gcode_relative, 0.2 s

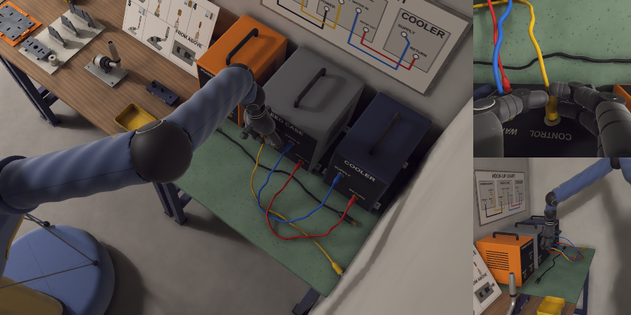R 571 -854 949, 7 -19 -98, 48 87 -13, 4, tips 0 -17 159, 15 4 161, -15 16 161. Base. Camera -155 -974 2281, 43 13 -90, 28 -96 -1

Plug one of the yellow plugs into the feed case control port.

G91 G1 X3.6 Y-1.6 Z1.3 A0.0 B0.0 C0.0 S0.0
